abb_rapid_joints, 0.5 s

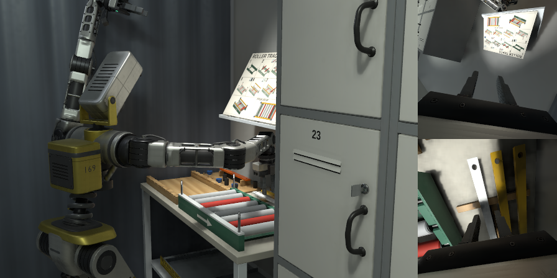R joints 85 54 -81 68 -98 90 -51, 539 -411 51, 7 -4 -100, 90 -43 7, 33. L joints 168 -7 129 18 111 102 163, 312 44 757, 40 -87 -28, 88 45 -13, 41. Torso joints 356. Camera -979 -1347 551, 76 63 -16, 63 -77 -1
T_ROB_R: MoveAbsJ [84.5,53.9,-80.8,67.8,-97.7,90.1,-51.2], vmax, fine, tool0;
T_ROB_R: g_MoveTo 32.8;
T_ROB_L: MoveAbsJ [167.9,-6.7,129.3,18.0,111.0,102.1,162.8], vmax, fine, tool0;
T_ROB_L: g_MoveTo 40.7;
Set_torso [356.3];

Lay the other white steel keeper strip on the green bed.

T_ROB_R: MoveAbsJ [83.0,64.2,-79.5,66.3,-96.3,89.2,-62.9], vmax, fine, tool0;
